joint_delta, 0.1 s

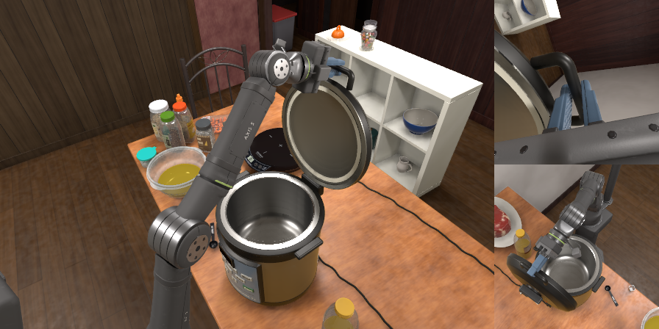R joints -24 30 22 -20 59 107, 702 235 703, 94 10 -32, 32 2 95, 16. Camera 149 -377 1115, 31 68 -67, 88 -47 -8

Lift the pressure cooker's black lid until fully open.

R507521490499463493495
